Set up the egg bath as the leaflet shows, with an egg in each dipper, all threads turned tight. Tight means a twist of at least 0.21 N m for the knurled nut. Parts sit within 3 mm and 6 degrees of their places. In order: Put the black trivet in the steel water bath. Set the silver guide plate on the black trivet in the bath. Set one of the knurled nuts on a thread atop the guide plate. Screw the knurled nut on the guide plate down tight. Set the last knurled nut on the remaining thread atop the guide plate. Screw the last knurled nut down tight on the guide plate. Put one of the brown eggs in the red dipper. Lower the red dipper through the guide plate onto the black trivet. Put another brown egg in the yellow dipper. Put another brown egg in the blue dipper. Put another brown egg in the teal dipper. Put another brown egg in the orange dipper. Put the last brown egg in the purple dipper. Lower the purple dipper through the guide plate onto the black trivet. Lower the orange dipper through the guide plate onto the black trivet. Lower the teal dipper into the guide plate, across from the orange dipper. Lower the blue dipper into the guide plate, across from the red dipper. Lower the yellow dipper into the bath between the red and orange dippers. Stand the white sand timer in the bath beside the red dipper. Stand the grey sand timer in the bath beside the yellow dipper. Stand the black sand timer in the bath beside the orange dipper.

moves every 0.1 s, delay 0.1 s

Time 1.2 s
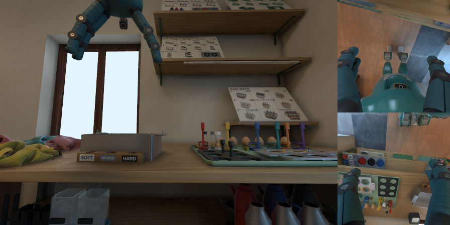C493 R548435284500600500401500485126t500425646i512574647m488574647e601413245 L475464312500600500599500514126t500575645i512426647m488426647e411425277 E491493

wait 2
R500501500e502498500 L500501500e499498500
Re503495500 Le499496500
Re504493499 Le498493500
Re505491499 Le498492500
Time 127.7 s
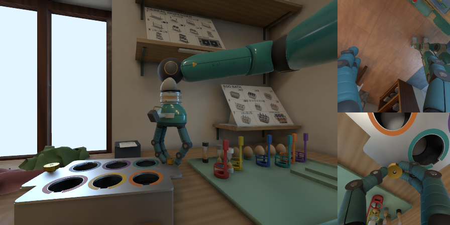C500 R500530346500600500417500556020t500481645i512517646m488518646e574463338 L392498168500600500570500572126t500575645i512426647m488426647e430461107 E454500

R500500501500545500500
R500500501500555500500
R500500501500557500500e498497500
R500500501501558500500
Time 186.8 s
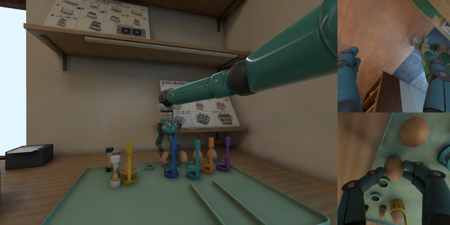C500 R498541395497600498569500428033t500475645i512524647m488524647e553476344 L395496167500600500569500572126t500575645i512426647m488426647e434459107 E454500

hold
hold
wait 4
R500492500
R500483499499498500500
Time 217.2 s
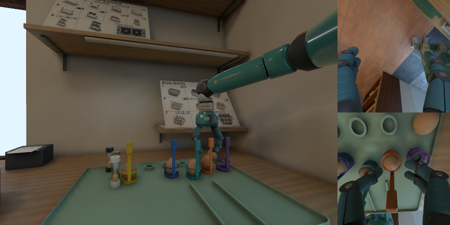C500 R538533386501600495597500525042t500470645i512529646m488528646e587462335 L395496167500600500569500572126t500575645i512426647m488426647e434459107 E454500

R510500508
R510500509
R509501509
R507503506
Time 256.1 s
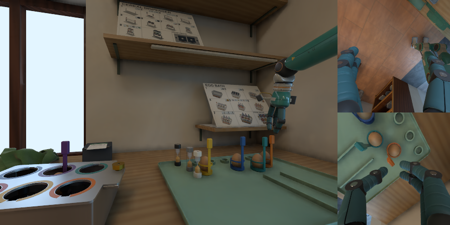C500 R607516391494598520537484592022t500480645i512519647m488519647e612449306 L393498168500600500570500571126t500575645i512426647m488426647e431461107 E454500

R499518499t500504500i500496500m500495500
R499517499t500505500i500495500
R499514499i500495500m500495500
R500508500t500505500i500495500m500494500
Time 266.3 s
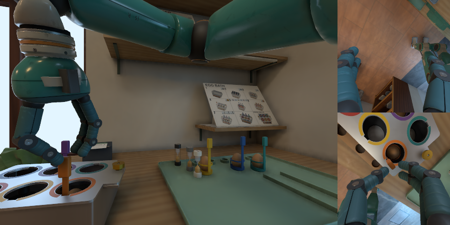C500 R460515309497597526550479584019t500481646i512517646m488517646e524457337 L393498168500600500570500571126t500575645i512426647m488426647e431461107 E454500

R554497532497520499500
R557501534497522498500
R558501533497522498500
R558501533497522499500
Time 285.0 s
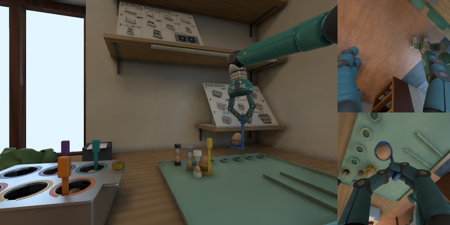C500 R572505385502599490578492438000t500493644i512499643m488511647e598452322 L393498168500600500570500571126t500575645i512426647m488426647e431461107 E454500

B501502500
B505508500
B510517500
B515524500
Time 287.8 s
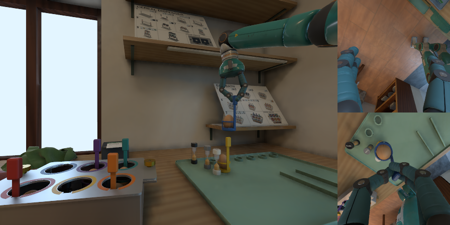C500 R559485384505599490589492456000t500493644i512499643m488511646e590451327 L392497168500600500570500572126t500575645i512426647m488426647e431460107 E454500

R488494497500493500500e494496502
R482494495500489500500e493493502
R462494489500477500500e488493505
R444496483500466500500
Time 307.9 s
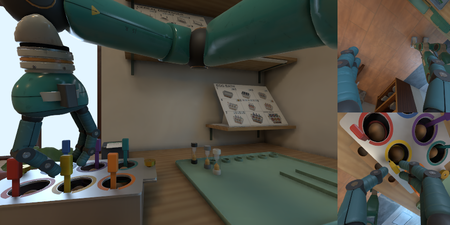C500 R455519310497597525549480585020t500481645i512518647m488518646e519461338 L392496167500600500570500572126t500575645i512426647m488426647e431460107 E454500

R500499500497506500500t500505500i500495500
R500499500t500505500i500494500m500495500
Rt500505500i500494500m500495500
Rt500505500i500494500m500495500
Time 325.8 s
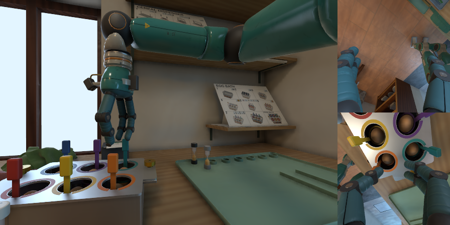C500 R471511330498600500522500597039t500471645i512528647m488528646e544456342 L392497168500600500570500572126t500575645i512426647m488426647e431460107 E454500

R526505524500546500500
R526504524500546500500
R525503524500545499500
R525504525500546499500
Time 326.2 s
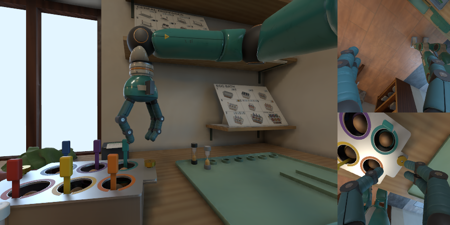C500 R482513340498600501579501562039t500471645i512528647m488528646e556456341 L392497167500600500570500572126t500575645i512426647m488426647e431460107 E454500

R526504525501546500500e522497496
R526504524501545500500e523495493
R526504523500545500500
R525504524500546500500
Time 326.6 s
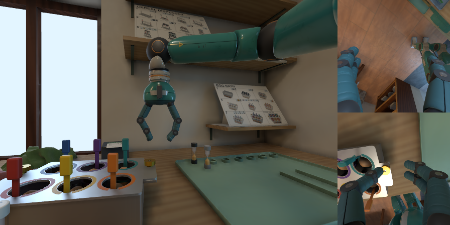C500 R493515351500600501600500498039t500471645i512528647m488528646e566455339 L392496167500600500570500572126t500575645i512426647m488426647e431460107 E454500

R526505525500546500500
R526504525500546500500
R526504525500546500500
R526504524501546499500
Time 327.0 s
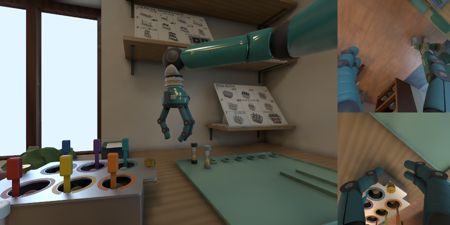C500 R504516362500600500576500435039t500471645i512528647m488528646e574455337 L392497167500600500569500572126t500575645i512426647m488426647e431460107 E454500

R526504524501546499500
R526504524500545500500
R526504525500546500500
R526504525501546500500
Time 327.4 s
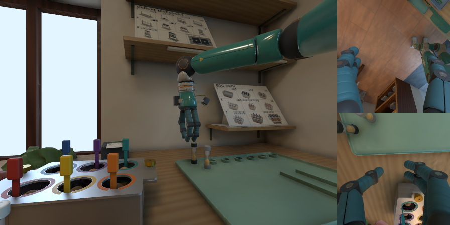C500 R515518372501600500518499402039t500471645i512528647m488528646e579455335 L392497167500600500570500572126t500575645i512426647m488426647e431460107 E454500

R525504524501545500500e506497496
R525504524501545500500
R525504524501546500500
R526505524501546500500
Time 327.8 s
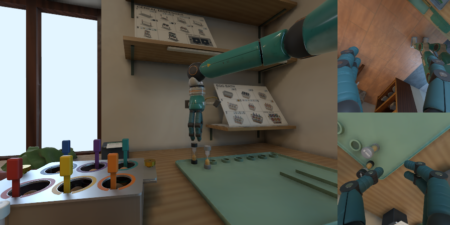C500 R526520383500600500452500412039t500471645i512528647m488528646e582455334 L392497167500600500570500572126t500575645i512426647m488426647e431460107 E454500

R526504524501544500500
R522503520501538500500
R517503515501530500500
R509502509500517500500
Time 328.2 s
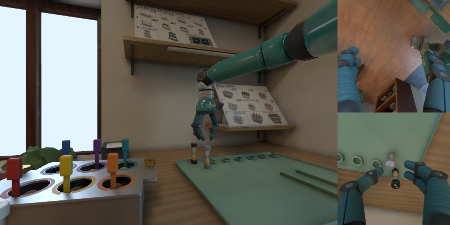C500 R536522392500600500410500456039t500471645i512528647m488528646e582456334 L392497167500600500570500572126t500575645i512426647m488426647e431460107 E454500

R503501503500506499500
R500500500
hold
R500500500
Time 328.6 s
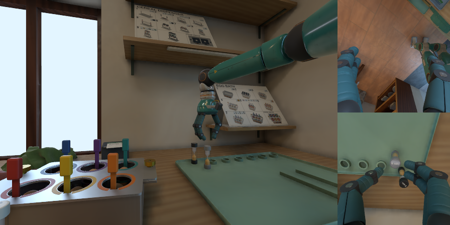C500 R538522394500600500406500465039t500471645i512528647m488528646e582457334 L392497167500600500570500572126t500575645i512426647m488426647e431460107 E454500

R500506500500502501500
R499512499500504500500
R499516499500505500500
R499518499500504500500t500504500i500496500m500497500
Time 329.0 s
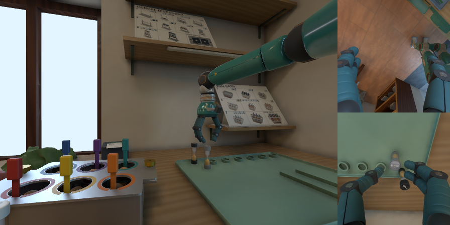C500 R537525393500600500405500468039t500471645i512528647m488528646e582457334 L392497167500600500570500572126t500575645i512426647m488426647e431460107 E454500

R500517499500503500500t500512500i500488500m500489500
R500514500
R500507500t500510500i500490500m500489500
Rt500502499i500498499m500499500
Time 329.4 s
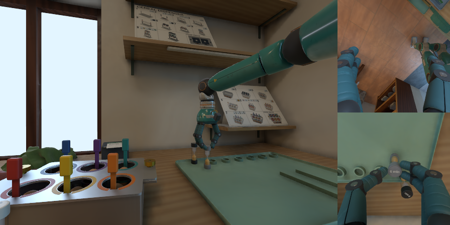C500 R537532393500600500404500472021t500481646i512518647m488520646e581459335 L392497167500600500570500572126t500575645i512426647m488426647e431460107 E454500

R500501500t500507497i500496498m500496498
Rt500512495i500493497m500493497
Rt500512495i500492497m500492497
Rt500512495i500491497m500491497
hold
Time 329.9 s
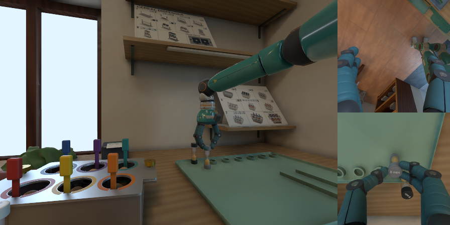C500 R537532393500600500404500472019t500482645i512518646m488519646e581459335 L392497167500600500570500572126t500575645i512426647m488426647e431460107 E454500

Rt500511496
R500499500
R500491500
R498480499500497500500
R493468493500486500500
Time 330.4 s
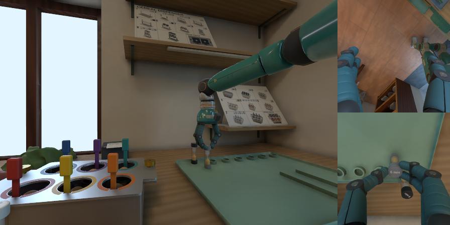C500 R537531393500600500404500472019t500482645i512518646m488519646e581459335 L392497168500600500570500572126t500575645i512426647m488426647e431460107 E454500

R488463487500474500500
R483469482500464500500
R480479478499457500500
R479486477499454500500
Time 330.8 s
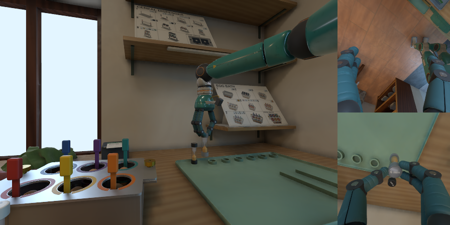C500 R533517388500600500419500441019t500482645i512518646m488519646e583455333 L392497167500600500570500572126t500575645i512426647m488426647e431460107 E454500

R479489477499454500500e498494499
R479491477499454500500
R478491476499453500500
R479492476499453500500
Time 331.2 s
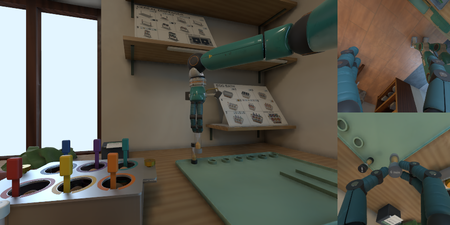C500 R524512378500600500475500403019t500482645i512518646m488519646e583453333 L392497167500600500570500572126t500575645i512426647m488426647e431460107 E454500

R478491477499454500500
R478491477499454500500
R478491476499453500500
R479491476499453500500
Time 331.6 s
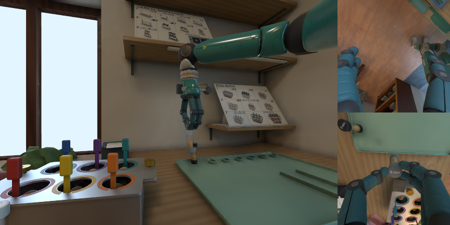C500 R514508368500600500543500410019t500482645i512518646m488519646e581453334 L392497167500600500570500572126t500575645i512426647m488426647e431460107 E454500

R479490477499454500500e490496503
R478491477499454500500e487495504
R479491476499454500500
R479491476499454500500
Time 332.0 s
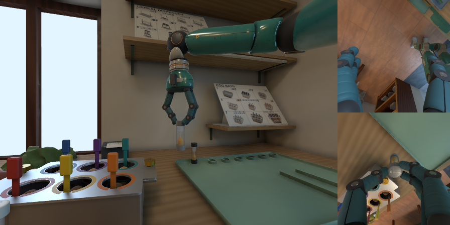C500 R505504358501600500591499458019t500482645i512518646m488519646e576451335 L392496167500600500570500572126t500575645i512426647m488426647e431460107 E454500

R479491477499453500500
R479491477499453500500
R479491476499453500500
R478491476499454501500e481497504
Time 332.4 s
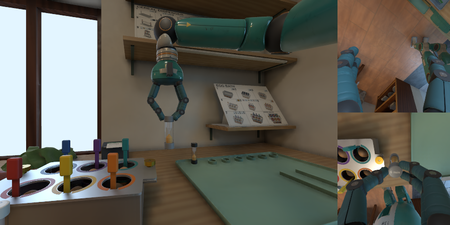C500 R497500347501600500596499526019t500482645i512518646m488519646e569451338 L392497167500600500570500572126t500575645i512426647m488426647e431460107 E454500

R478491477500454500500e480494503
R479491477500454500500e480498504
R479490477499453500500e478499504
R479491476499453500500e476499503
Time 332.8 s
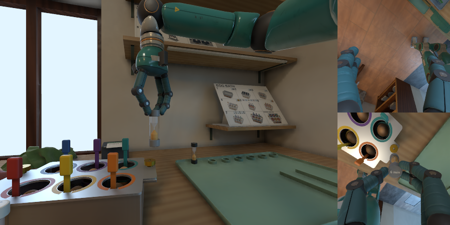C500 R487496337500600501558499582019t500482645i512518646m488519646e561450339 L392496167500600500570500572126t500575645i512426647m488426647e431460107 E454500

R479491476500453500500e476498502
R479492476500454500500e474500502
R478490477500454501500e475500501
R479491477499453500500e473500500
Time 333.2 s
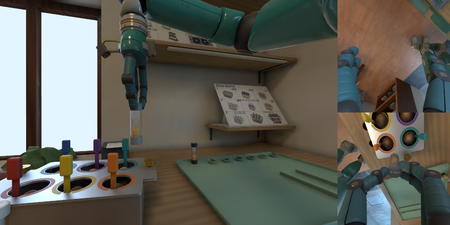C500 R479492327500600501492499600019t500482645i512518646m488519646e550450340 L392497168500600500570500572126t500575645i512426647m488426647e431460107 E454500

R479490477499453500500e472500499
R478492476500453500500e472500498
R479494476500454500500e470502497
R479495477500454500500e471502496
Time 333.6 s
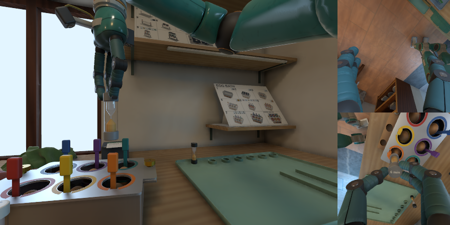C500 R469488317500600500430499571019t500482645i512518646m488519646e538450340 L392497168500600500570500572126t500575645i512426647m488426647e431460107 E454500

R479502477500453500500e472505496
R479511477500454501500e472510496
R480523478499457500500e474516497
R485542483499467500500e481524500
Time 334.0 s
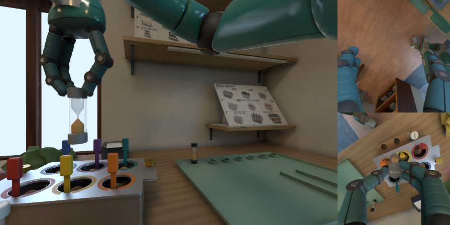C500 R460489306499600500401499510019t500482645i512518646m488519646e526452338 L392496167500600500570500572126t500575645i512426647m488426647e431460107 E454500

R491555489500478500500e490529503
R497560495500489500500e498531505
R500554498
R501541500
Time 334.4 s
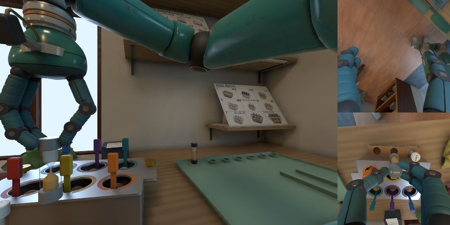C500 R456510301500600500403500475019t500482645i512518646m488519646e520464339 L392497168500600500570500572126t500575645i512426647m488426647e431460107 E454500

R500528500
R500514500
hold
Rm500490496
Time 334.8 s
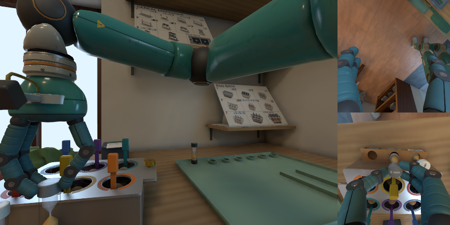C500 R456524301499600499403499475019t500482645i512518646m488519646e521471340 L392497167500600500570500572126t500575645i512426647m488426647e431460107 E454500

hold
R500500500
R500503500
R500507501499500500500
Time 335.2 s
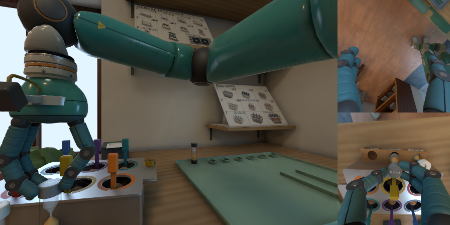C500 R456524301499600499403499475019t500482645i512517646m488519646e521471340 L392497167500600500570500572126t500575645i512426647m488426647e431460107 E454500

R500510500
R500511500
R500512500
R500511500
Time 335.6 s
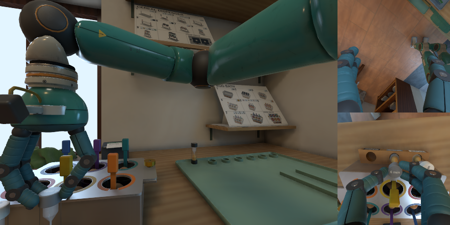C500 R456527301499600498403499475019t500482645i512517646m488519646e521473340 L392497167500600500570500572126t500575645i512426647m488426647e431460107 E454500

R500507500
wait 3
Rt500505499i500495499m500495499
Rt500500501i500499500m500499500
Rt500499500i500502500m500502500
Rt500498500i500503500m500503500
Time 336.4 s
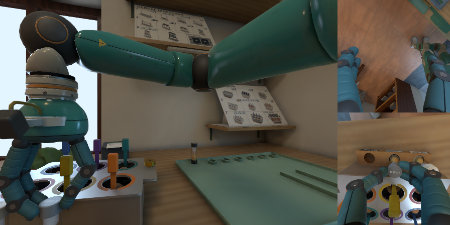C500 R456530301499600499403499475021t500481646i512518646m488519646e521475340 L392497167500600500570500572126t500575645i512426647m488426647e431460107 E454500

Rt500497499i500504500m500504500
Rt500494500i500506500m500506500
Rt500494500i500506500
Ri500504500m500502500
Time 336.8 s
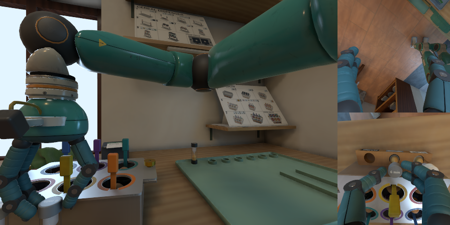C500 R456530302499600499403499475030t500477645i512523646m488524646e521475340 L392497167500600500570500572126t500575645i512426647m488426647e431460107 E454500

hold
Rt500499500
Rt500499500
hold
Rm500501500
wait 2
R500490500
R500479500500501500500
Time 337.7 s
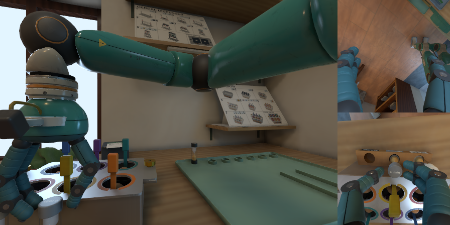C500 R456530302499600499403499475036t500473645i512526646m488526646e521475340 L392497167500600500570500572126t500575645i512426647m488426647e431460107 E454500

R502465504500507500500
R506457509500515500500t500498500i500502500m500501500
R511460517500528500500
R516470524500539500500t500499500e522478503
